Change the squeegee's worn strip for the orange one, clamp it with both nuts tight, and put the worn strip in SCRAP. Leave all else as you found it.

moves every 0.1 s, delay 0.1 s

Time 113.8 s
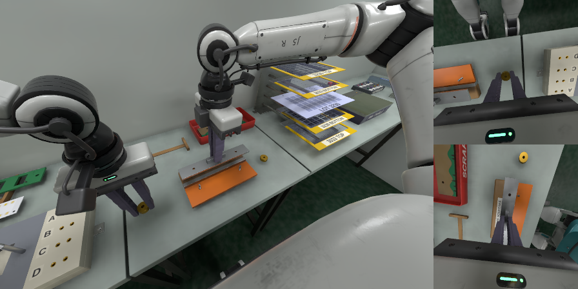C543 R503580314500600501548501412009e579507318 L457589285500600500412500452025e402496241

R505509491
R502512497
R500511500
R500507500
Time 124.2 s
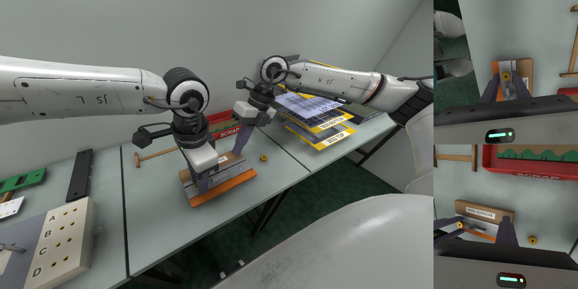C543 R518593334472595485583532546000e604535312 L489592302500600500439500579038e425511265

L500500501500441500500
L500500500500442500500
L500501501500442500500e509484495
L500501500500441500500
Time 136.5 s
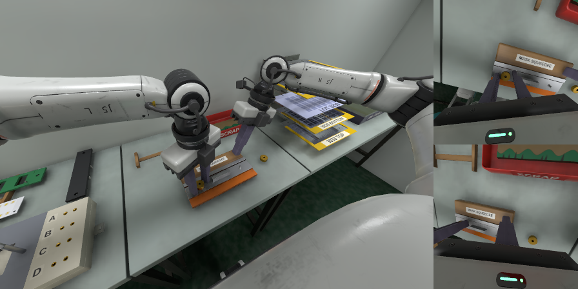C543 R518593334472595485583532546000e604535312 L489593302500600500552500585038e423518267

L500500500500441500500e503487497
L499500500500441500500
L500500501500442500500
L500501501500442500500
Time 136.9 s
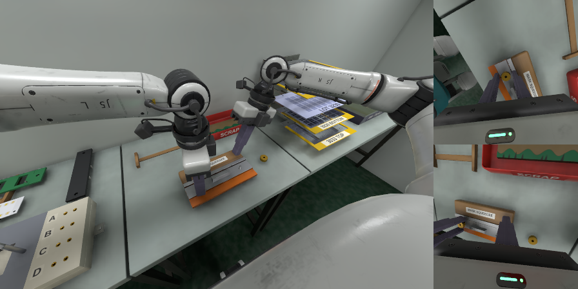C543 R518593334472595485583532546000e604535312 L489592302500600500466500594038e425513266

L500500501500441500500
L500500501500441500500
L500500500500441500500e506484495
L500500500500441500500
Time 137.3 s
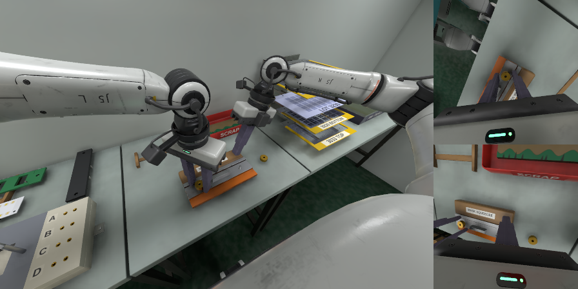C543 R518593334472595485583532546000e604535312 L489593302500600500406500534038e427509264

L500500500500442500500
L500501500500442500500
L500501500500441500500
L500500501500441500500
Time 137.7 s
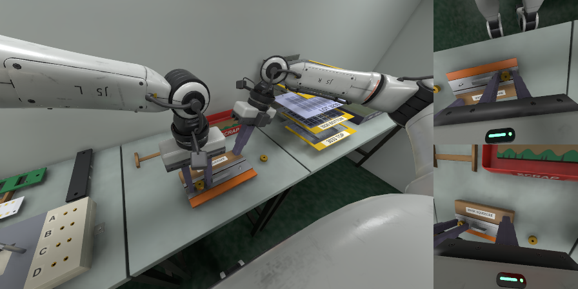C543 R518593334472595485583532546000e604535312 L489593302500600500414500449038e430502262

L500500501500441500500
L500500501500441500500e516482492
L500500500500442500500
L500500500500446500483
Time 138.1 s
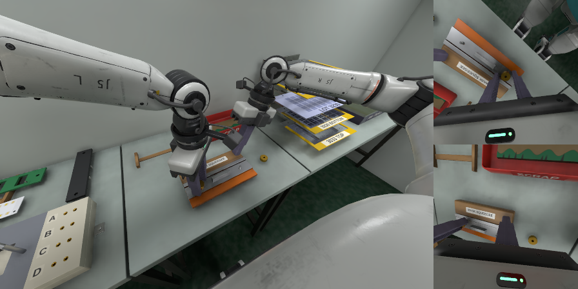C543 R518593334472595485583532546000e604535312 L489592302500600501497501400038e437493258

L500500500499466500500
L500501501499488500500
hold
hold
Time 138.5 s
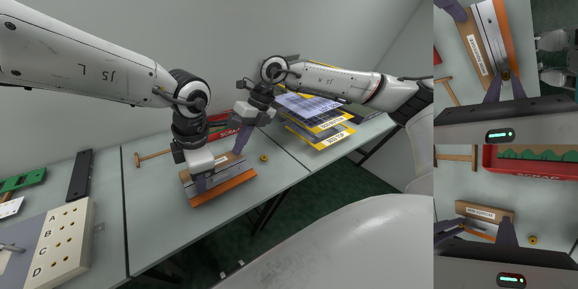C543 R518593334472595485583532546000e604535312 L489592302500600500538500407026e440491257

hold
L499501501500525500500
L499501501500549500500
L499501501500558500500
L500501501500559500500
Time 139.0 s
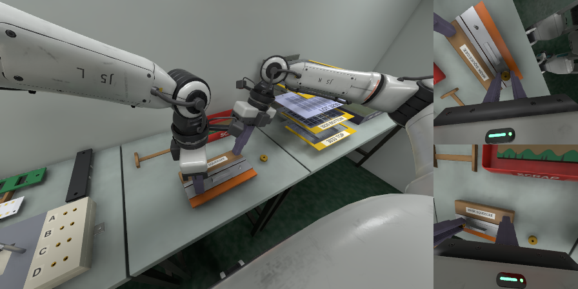C543 R518593334472595485583532546000e604535312 L489592302500600500503500400026e437493259

L500500500500559500500
L500500500500559500500
L500501500500558500500
L500501500499558500500
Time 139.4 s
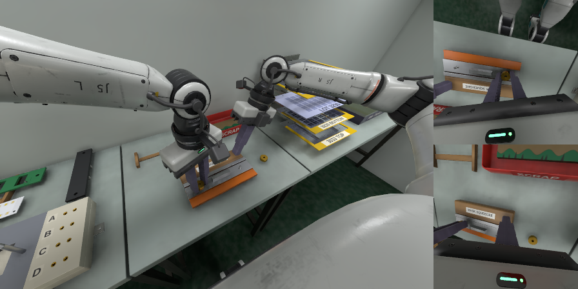C543 R518593333472595485583532546000e604535312 L489592302500600501417500444025e430502262

L500501500499559500500
L500501500500559500500
L500501500500559500500
L499500500499559500500e495511503
